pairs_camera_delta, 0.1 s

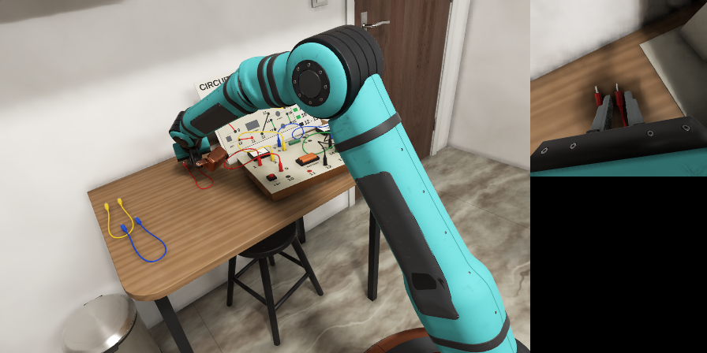R -248 -58 1149, -10 36 93, 93 -30 22, 23. Base. Camera 1298, -15 -84 -52

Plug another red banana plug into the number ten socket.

position x=+1 y=+5 z=+2 rotation rx=+0.0 ry=+0.0 rz=+0.1 | base forward=+0 left=+0 turn_left=+0.0
